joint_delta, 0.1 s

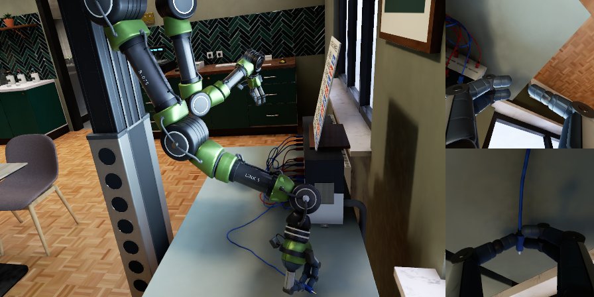R joints 9 15 55 -35 -82 -54, 508 -352 22, 14 -1 -99, 55 83 7, 4, tips 0 -11 126, 12 10 129, -12 11 130. L joints 46 -3 121 -34 -94 -115, 316 541 283, 15 6 -99, -46 89 -2, 24, tips 0 21 130, 12 -20 131, -12 -20 130. Torso joints 796. Base. Camera 511 -1012 679, -23 90 -36, 97 21 -11

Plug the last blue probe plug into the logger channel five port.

R465382721504439428496t500507497i500493497m500491495 L501499500501501500501t500500500i500500500m500499500 B500500500
